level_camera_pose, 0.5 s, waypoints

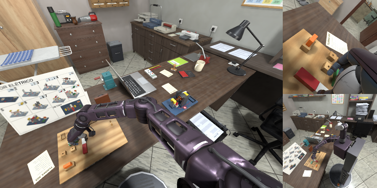R -315 551 187, 1 100 0, -88 1 -48, 19, tips 12 17 105, 13 61 105, 5 37 62, -8 34 55, -17 33 50. Base. Head -13 46. Camera 614, 0 72 70, 100 0 0
R421638297501600500412501452019t500500500i500500500m500500500r500500500l500500500 B500500500 E500500

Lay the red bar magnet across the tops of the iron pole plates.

R421646297500600500412500453019m500500499r500500499
